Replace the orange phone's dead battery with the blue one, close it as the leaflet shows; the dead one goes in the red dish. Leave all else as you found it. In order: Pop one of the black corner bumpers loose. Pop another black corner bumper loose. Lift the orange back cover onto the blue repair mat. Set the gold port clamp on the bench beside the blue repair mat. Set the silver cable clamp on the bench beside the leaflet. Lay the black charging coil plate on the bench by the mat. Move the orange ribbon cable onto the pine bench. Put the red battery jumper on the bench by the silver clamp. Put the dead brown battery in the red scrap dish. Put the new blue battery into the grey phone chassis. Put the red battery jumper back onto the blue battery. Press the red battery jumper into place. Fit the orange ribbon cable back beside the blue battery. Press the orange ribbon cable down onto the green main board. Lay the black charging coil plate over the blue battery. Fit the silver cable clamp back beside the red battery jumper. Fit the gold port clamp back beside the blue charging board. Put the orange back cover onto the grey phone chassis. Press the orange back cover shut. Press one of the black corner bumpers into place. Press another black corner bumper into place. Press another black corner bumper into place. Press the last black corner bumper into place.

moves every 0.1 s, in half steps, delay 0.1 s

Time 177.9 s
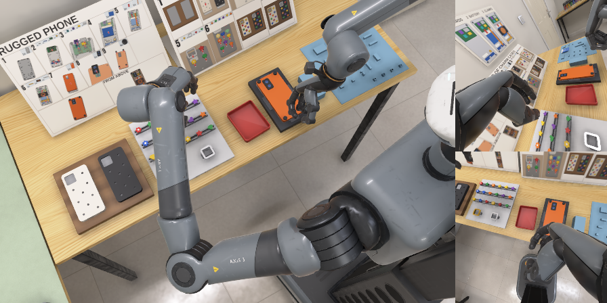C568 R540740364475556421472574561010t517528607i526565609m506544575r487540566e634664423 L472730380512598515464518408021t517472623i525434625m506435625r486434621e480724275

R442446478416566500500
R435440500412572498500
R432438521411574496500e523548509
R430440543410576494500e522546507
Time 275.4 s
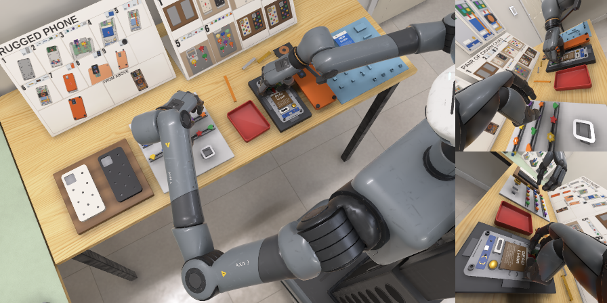C568 R529779411496600499402496480004t518532607i525560608m506544573r487540565e643720420 L473759380513598515463519409021t517472623i525434625m506435625r486434621e487734271

R495492511499476503500t500498501i500502501m500500502r500500502
R496494508498480501500m500500503
Ri500502501
R500500500500498500500
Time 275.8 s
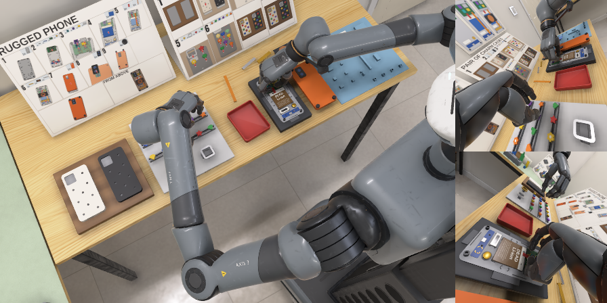C568 R528777413495600498406495465005t518532608i525561609m506544574r487540566e641717421 L473759380513598515463519409021t517472623i525434625m506435625r486434621e487734271

hold
hold
R501502502500508500500
R502506503500514500500
R504508502500516500500
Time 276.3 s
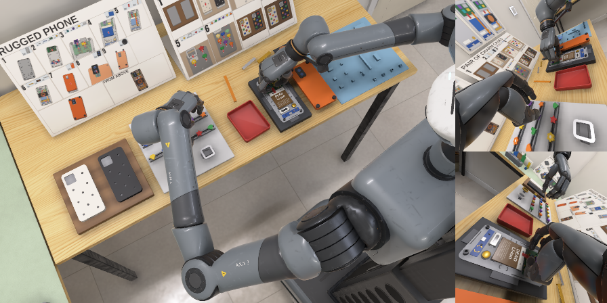C568 R528777413495600498406495467005t518531608i525561609m506544575r487540566e641717421 L473759380513598515463519409021t517472623i525434625m506435625r486434621e487734271

R504508502500516500500e506502498
R501508502500516500500
R501506502500514500500
R500504500500508500500
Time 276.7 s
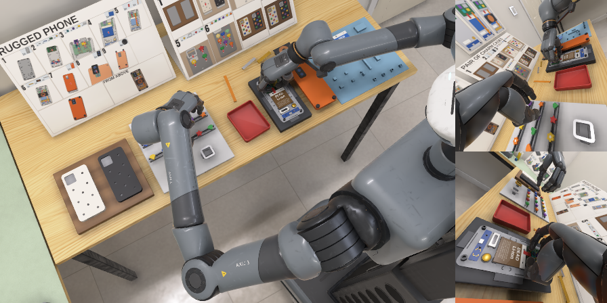C568 R529779413495600499402495479005t518531608i525561609m506544575r487540566e643718420 L474759380513598515463519409021t517472623i525434625m506435625r486434621e487734271

R500500500
hold
hold
Rt500504500i500497500
Rt500506500i500495500
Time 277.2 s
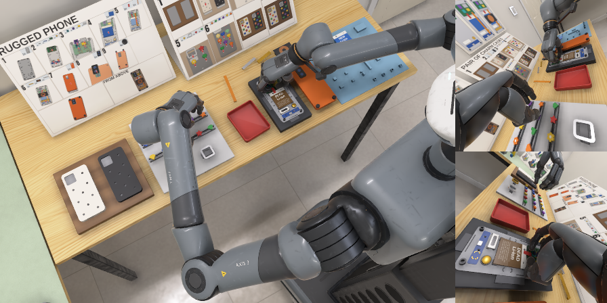C568 R529780413495600499402495482005t518531608i525561609m506544575r487540566e643719420 L473759380513598515463519409021t517472623i525434625m506435625r486434621e487734271

hold
Rt500504500i500495500
Ri500495500
Rt500503500i500495500
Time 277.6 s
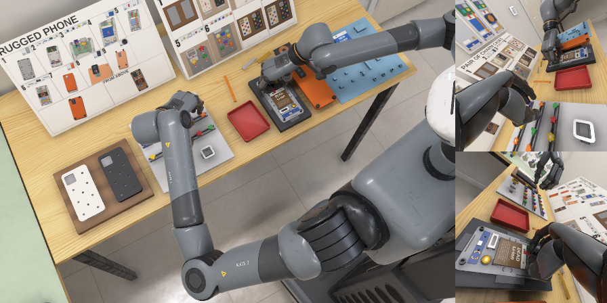C568 R529779413495600499402495482000t517537608i525555609m506544575r487540566e643719420 L473759380513598515463519409021t517472623i525434625m506435625r486434621e487734271

Rt500500499i500499499
Rt501503497i500497497m500500497r500500498
Rr500500497
Rt501505498i500495498m500500497
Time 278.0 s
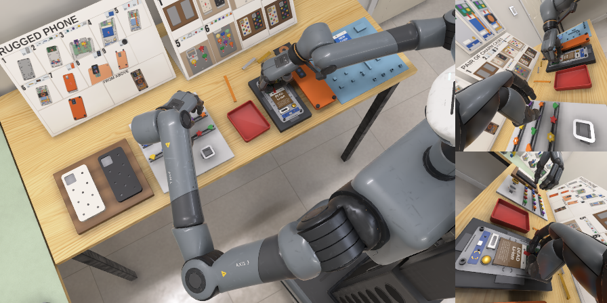C568 R529780413495600499402495482000t517537607i525555609m506544573r487540565e643719420 L473759380513598515463519409021t517472623i525434625m506435625r486434621e487734271

Rm500500497r500500497
Rm500500497r500500497
Rt501504498m500500497
Rm500500497r500500497
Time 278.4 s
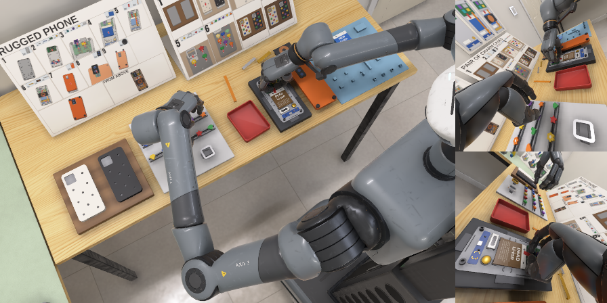C568 R529779413495600499402495482000t517536608i525554610m506544569r487540561e643719420 L473759380513598515463519409021t517472623i525434625m506435625r486434621e487734271

hold
Rm500500497r500501498
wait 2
R502498499
R503494501
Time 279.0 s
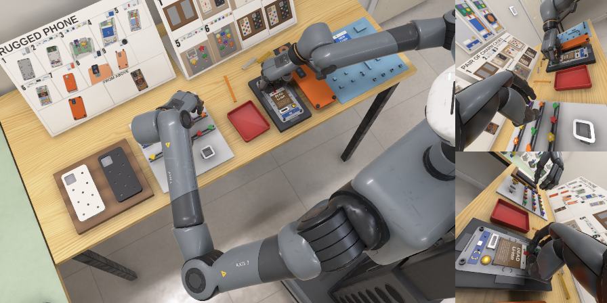C568 R529779413495600499402495482000t517536608i525554610m506544565r487541559e643719420 L473759380513598515463519409021t517472623i525434625m506435625r486434621e487734271

R501492502
R498492501
hold
hold
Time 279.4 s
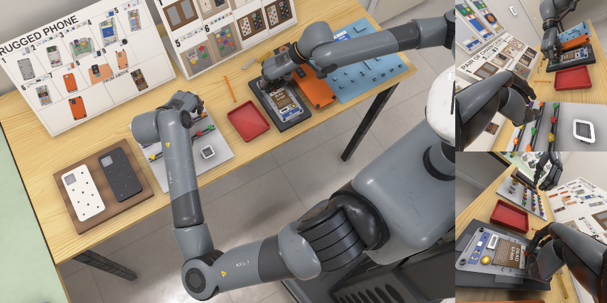C568 R529778414495600499402495482000t517536608i525554610m506544565r487541559e643718420 L473759380513598515463519409021t517472623i525434625m506435625r486434621e487734271

hold
R495488503501496497500
R485480510501490497500
R467484522501482497500
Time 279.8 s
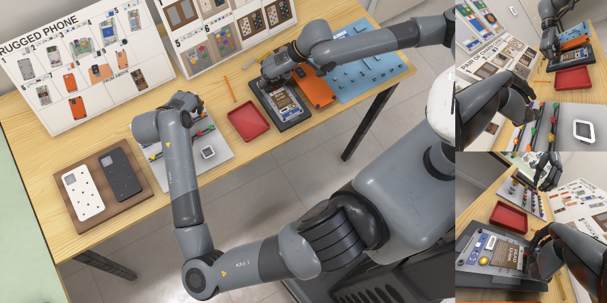C568 R527776415496600499402496479000t517536608i525554610m506544565r487541559e641717421 L474759380513598515463519409021t517472623i525434625m506435625r486434621e487734271

R453494531500472500500
R444498535500466500500
R442498536500466500500
R442498536500466500500
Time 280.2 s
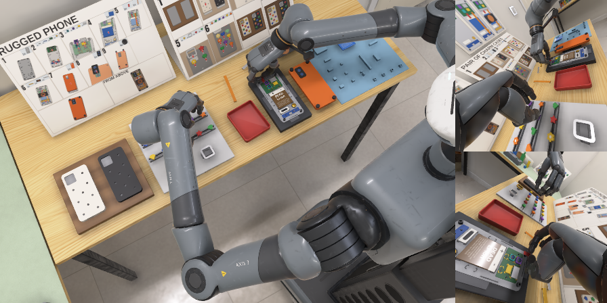C568 R516775422497600498410496457000t517536608i525554610m506544565r487541559e625715423 L473759381513598515463519409021t517472623i525434625m506435625r486434621e487734271

R448502534500468500500
R463510524501478502500
R480522513501488502500
R493532507
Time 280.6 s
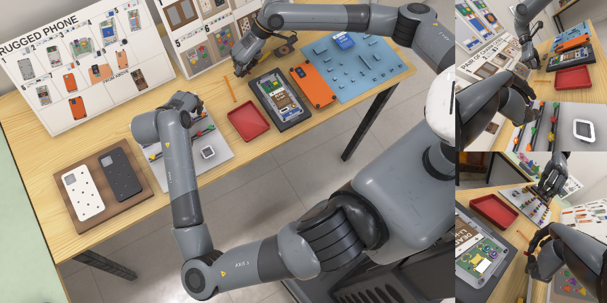C568 R507778427497600497419496442000t517536608i525554610m506544565r487541559e610716420 L473759380513598515463519409021t517472623i525434625m506435625r486434621e487734271

R499534503500498500500
R501530502
R499524498
R500516500
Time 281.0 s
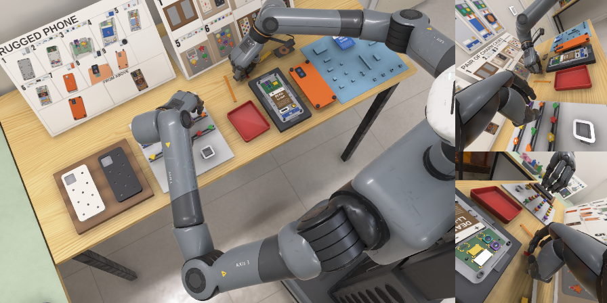C568 R507784427497600497420496441000t517536608i525554610m506544565r487541559e608719418 L473759380513598515463519409021t517472623i525434625m506435625r486434621e487734271

R500510500
R500506500
hold
hold
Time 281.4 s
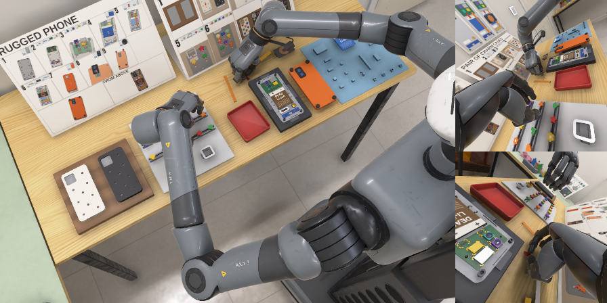C568 R507786427497600497420496441000t517536608i525554609m506544565r487541559e608719417 L473759380513598515463519409021t517472623i525434625m506435625r486434621e487734271

Rt500502499i500498498
Rt500501500i500500501
Rt500499500i500501500
Rt500498500i500502500
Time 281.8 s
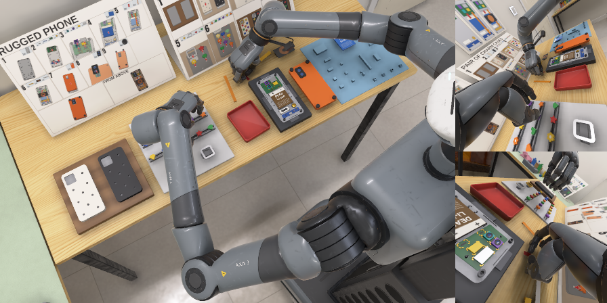C568 R507786427497600497419496441000t517536608i525554610m506544565r487541559e608719417 L473759380513598515463519409021t517472623i525434625m506435625r486434621e487734271

Rt500497500i500503500
Rt500495500i501507500m500500503r500499502
Rt500497500m500500506r500499505
Ri500503500m500499507r500499506
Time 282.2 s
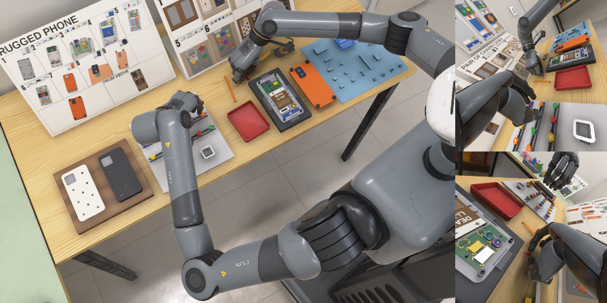C568 R507786427497600497419496441004t517532608i525561609m506544568r487540561e608719417 L473759380513598515463519409021t517472623i525434625m506435625r486434621e487734271

Rm500500506r500500505
Rr500500503
Rr500500502
Rm500500501
hold
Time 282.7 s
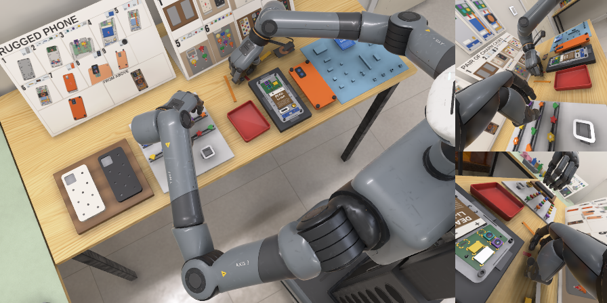C568 R507786427497600497419496441005t517531608i525561610m506544574r487540566e608719417 L473759380513598515463519409021t517472623i525434625m506435625r486434621e487734271

hold
R503498501
R504498502
R504500502
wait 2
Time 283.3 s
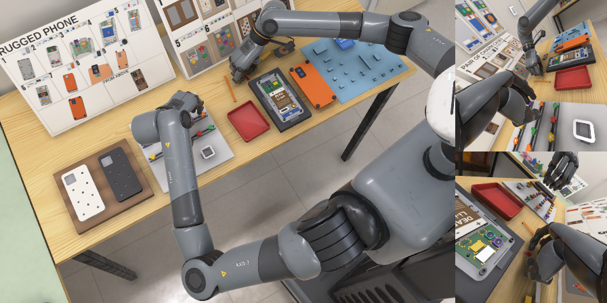C568 R508786428497600497419496441005t517531608i525561610m506544574r487540566e608719418 L473759380513598515463519409021t517472623i525434625m506435625r486434621e487734271

hold
R500486500502500499500t500495500i500505500
R500472500503500498500t500489501i501511500
R500466500503500498500t500486500i501515499
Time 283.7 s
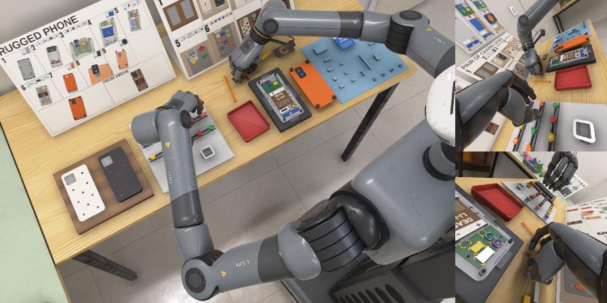C568 R507784428497600498419497441008t517529608i525564610m506544574r487540566e609719418 L473759380513598515463519409021t517472623i525434625m506435625r486434621e487734271

R500468500502500496500t500487502i501514502
R501468497t500491502
R507470496501502497500e512480511
R527478482501508497500
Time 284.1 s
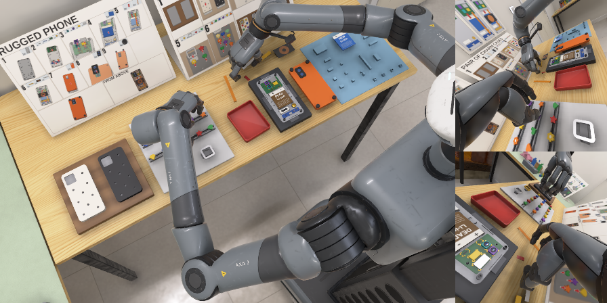C568 R508776427500600499419500441032t517514610i527580611m506544574r487540566e610714420 L473759380513598515463519409021t517472623i525434625m506435625r486434621e487734271

R548488464502514499500
R564498451502518499500
R572500446500520500500
R575502443497522499500
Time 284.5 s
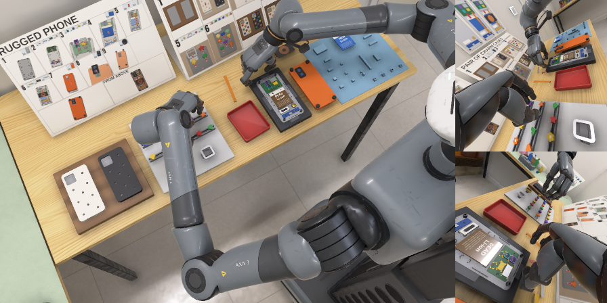C568 R521775418501600501412501452033t517513610i527580612m506544574r487540566e628714423 L474759380513598515463519409021t517472623i525434625m506435625r486434621e487734271

R569502445497520499500
R554508458500516500500e560494497
R535516473500510500500
R516512487
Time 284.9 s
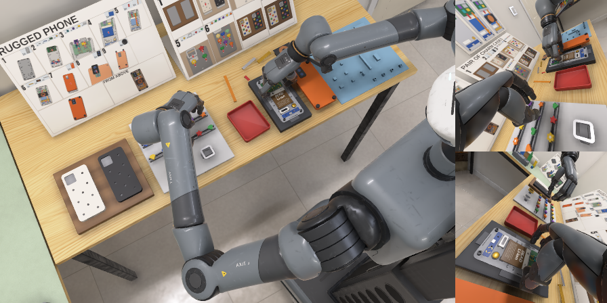C568 R533776409500600500407500464033t517513610i527580612m506544574r487540566e643713422 L474759380513598515463519409021t517472623i525434625m506435625r486434621e487734271

hold
hold
hold
R500506500
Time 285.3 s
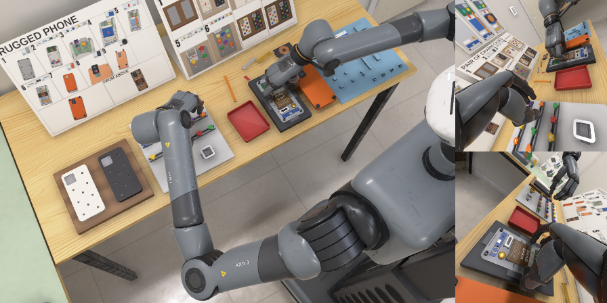C568 R533777408500600500407500464033t517513610i527580612m506544574r487540566e643713422 L473759380513598515463519409021t517472623i525434625m506435625r486434621e487734271

R500510500
R500512500
R500512500
R500512500499502498500
